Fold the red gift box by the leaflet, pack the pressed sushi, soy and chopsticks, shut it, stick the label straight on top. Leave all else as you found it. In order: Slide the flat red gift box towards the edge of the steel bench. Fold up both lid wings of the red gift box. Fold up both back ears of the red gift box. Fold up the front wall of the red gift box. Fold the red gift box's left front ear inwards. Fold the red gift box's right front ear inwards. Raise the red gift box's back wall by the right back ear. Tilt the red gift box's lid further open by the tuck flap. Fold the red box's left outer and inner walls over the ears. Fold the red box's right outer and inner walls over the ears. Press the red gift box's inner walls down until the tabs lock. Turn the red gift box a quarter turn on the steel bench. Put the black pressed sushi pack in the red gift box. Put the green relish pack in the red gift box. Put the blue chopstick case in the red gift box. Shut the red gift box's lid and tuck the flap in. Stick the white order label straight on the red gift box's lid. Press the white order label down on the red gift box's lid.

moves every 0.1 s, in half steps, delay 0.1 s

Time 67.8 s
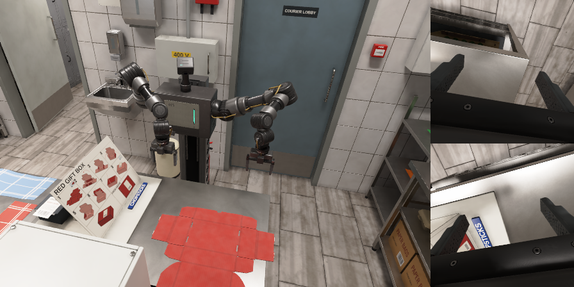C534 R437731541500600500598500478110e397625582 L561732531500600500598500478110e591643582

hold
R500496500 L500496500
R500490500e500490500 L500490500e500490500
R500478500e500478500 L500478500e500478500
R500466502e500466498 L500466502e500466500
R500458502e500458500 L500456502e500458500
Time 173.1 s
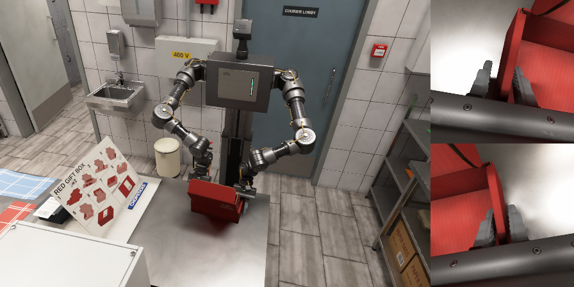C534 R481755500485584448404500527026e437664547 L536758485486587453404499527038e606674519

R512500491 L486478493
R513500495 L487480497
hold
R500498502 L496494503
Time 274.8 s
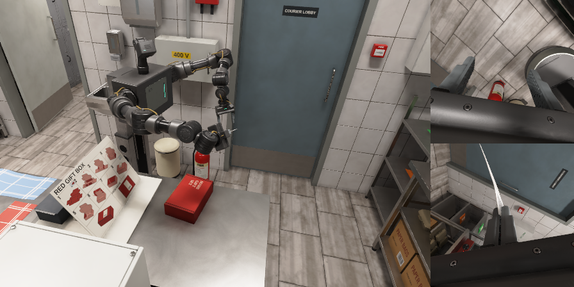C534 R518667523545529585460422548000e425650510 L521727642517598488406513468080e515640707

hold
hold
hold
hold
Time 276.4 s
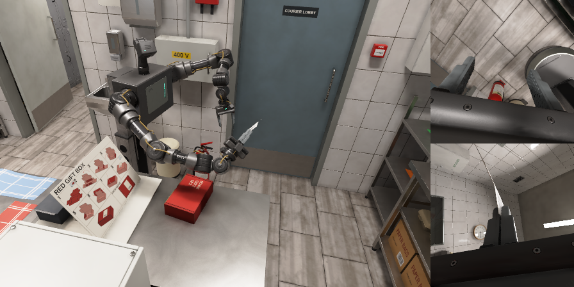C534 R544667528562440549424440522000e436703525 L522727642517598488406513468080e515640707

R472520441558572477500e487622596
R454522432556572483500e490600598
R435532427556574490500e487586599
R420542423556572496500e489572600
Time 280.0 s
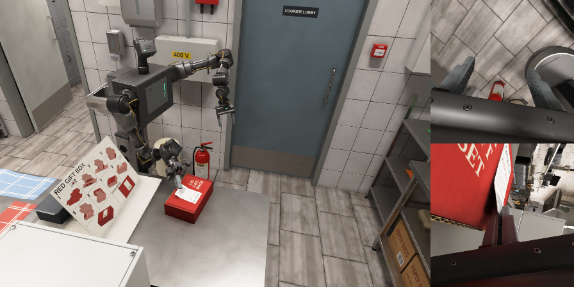C534 R462739502535530411540409485003e400760590 L522727642517598488406513468080e515640707

R500494500
R500494500
R496494505
R486492532e493502510
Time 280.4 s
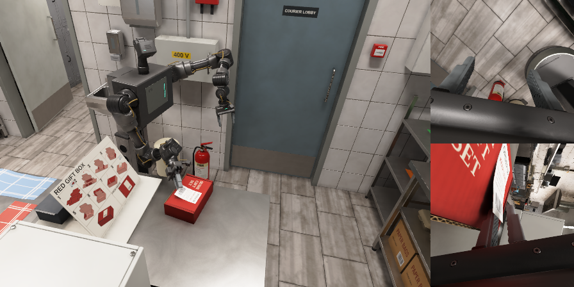C534 R462739502535530411540409485014e401760589 L522727642517598488406513468080e515640707

R477488556e485504516
R479490550e487504513
Re495502506
R499500504
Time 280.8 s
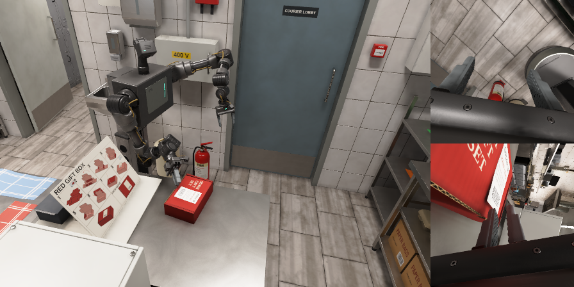C534 R458737510535530411540409485014e399761592 L522727642517598488406513468080e515640707

hold
hold
R496486479499506504496
R493472454495514509500
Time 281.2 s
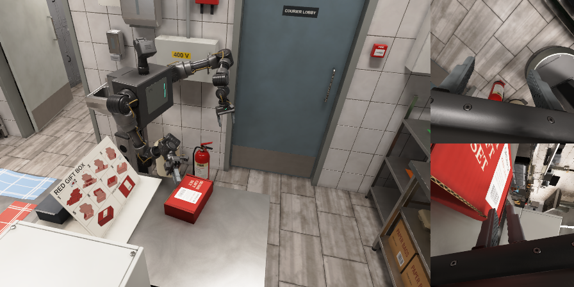C534 R458737510535530411540409485014e399761592 L522727642517598488406513468080e515640707

R492456415493524515500
R492450385494530518500e611450454
R490444369498536516500e632430463
R490444369500540510500e632418460
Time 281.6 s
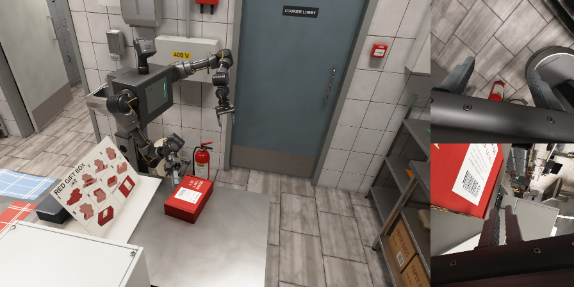C534 R457730496520529406545412483010e413756585 L522727642517598488406513468080e515640707

R489442373500544503500e624404447
R490442376502550494500e615392427
R493442384505558481500e614370424
R496446401503564467500e608350429
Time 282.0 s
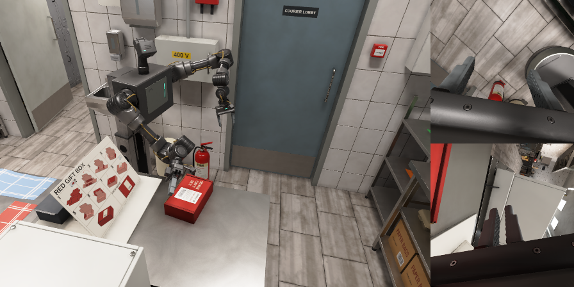C534 R455721474496530405543414471010e437738575 L522727642517598488406513468080e515640707

R500454432501564456500e596340448
R505464458499560446500e577342456
R509476479498558438500e559346470
R513488490498556433500e540354468
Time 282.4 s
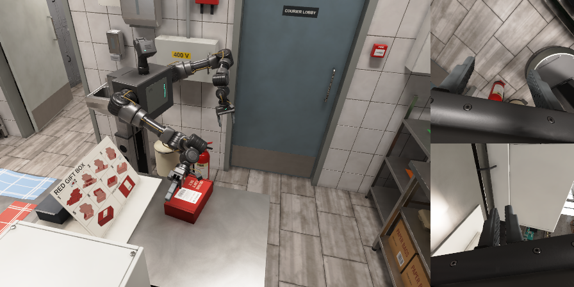C534 R455711456463538415502409458010e456709564 L522727642517598488406513468080e515640707

R517498498500552432500e524368465
R518506503500550432500e515380464
R518512509501550433500e506386469
R524518518504550432500e498394473
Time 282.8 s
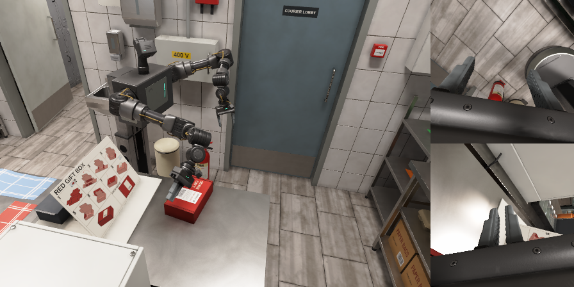C534 R457710455456556430449420468010e461683557 L522727642517598488406513468080e515640707

R525524530508552433500e494404472
R526532538511554433500e490418477
R525538552517554435500e488420486
R526546568522554439500
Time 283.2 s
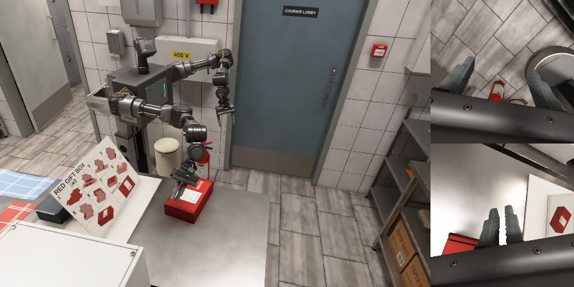C534 R462713459462574445416448487010e461665552 L522727642517598488406513468080e515640707

R528554592528552444500e495440509
R529562610533552447500e498448519
R528568625538546454500e498452519
R525572625541540461500e496460512
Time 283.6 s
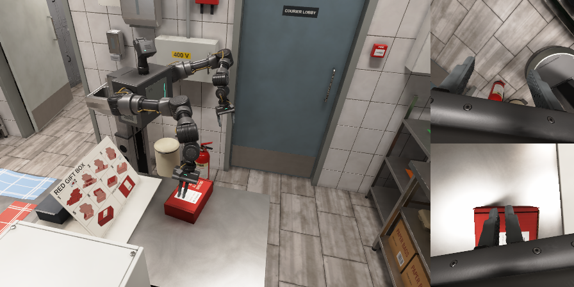C534 R467723473480593468402485515010e460653554 L522727642517598488406513468080e515640707

R519566603536526470500
R511558571527514481500
R503550535516504489500
R500544513
